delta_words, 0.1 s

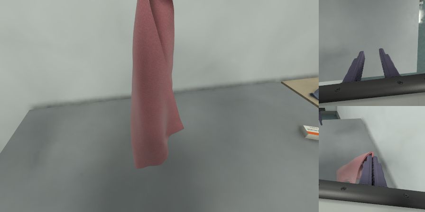R 0 -5 311, -53 68 50, 38 -34 86, 3. L -431 382 175, 5 100 4, 19 3 -98, 40. Base. Head -17 40. Camera 739, 0 64 77, 100 0 0

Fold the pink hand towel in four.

R left 8 up 13 near 1 tipnear 4 cw 5 tipleft 5 close 2 L right 1 up 2 near 1 tipaway 2 tipright 3 open 3 E500500
